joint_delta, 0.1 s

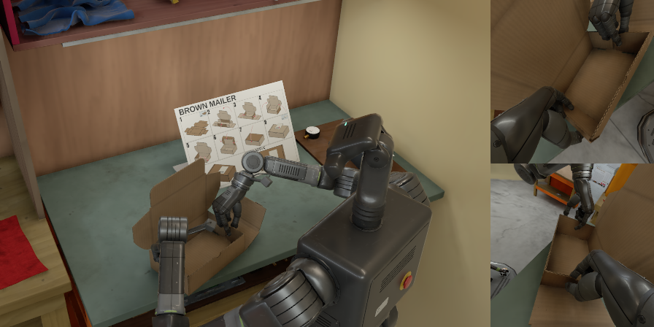R joints 50 32 -49 84 89 -75 -34, 462 -89 894, -23 12 -97, 28 96 6, 0, tips 15 40 124, 17 51 125, 6 45 63, -10 43 56, -22 42 50. L joints 38 28 -34 109 41 -95 18, 451 138 911, -18 7 -98, -88 43 19, 28, tips 14 -17 124, 15 -76 125, 7 -43 74, -10 -40 66, -22 -39 60. Torso joints 327. Base. Camera -401 859 2097, 52 -61 -59, -75 -67 3

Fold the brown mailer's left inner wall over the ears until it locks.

R495500497494498501499501t509524489i504480491m500500500r500500500l501500500 L483504509510485512524485t507496500i500500500m500498504r500500500l500500500 B500500500
